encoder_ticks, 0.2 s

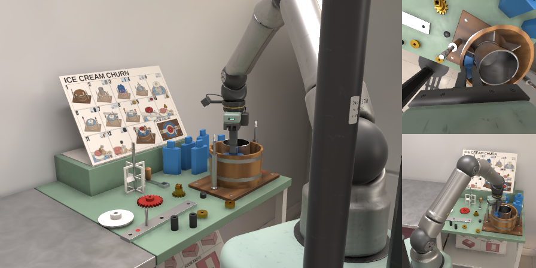R joints 18 39 10 95 -9 47 -56, 582 -106 138, 0 0 -100, 78 -62 0, 11. Torso joints 574. Base. Camera -409 505 512, 86 -43 -27, -45 -89 -1
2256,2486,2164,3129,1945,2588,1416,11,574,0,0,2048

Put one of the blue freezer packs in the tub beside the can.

2256,2486,2164,3129,1945,2588,1416,26,574,0,0,2048
